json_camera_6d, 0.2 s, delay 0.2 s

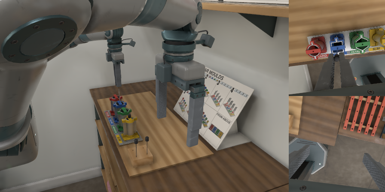R 75 71 566, 2 91 41, 42 36 -83, 128. L -130 -62 1169, 4 90 43, 34 39 -86, 13. Base. Camera 638, -2 -91 -41
{"right": {"position": [0.075, 0.071, 0.566], "rotation": [0.907, -0.185, 0.377, 0.420, 0.361, -0.833], "gripper": 0.128}, "left": {"position": [-0.130, -0.062, 1.169], "rotation": [0.939, -0.175, 0.295, 0.341, 0.389, -0.856], "gripper": 0.013}, "base": [0.000, 0.000, 0.000]}

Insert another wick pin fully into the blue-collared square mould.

{"right": {"position": [0.075, 0.071, 0.566], "rotation": [0.908, -0.186, 0.376, 0.420, 0.361, -0.833], "gripper": 0.128}, "left": {"position": [-0.129, -0.004, 1.194], "rotation": [0.939, -0.175, 0.295, 0.341, 0.389, -0.856], "gripper": 0.008}, "base": [0.000, 0.000, 0.000]}
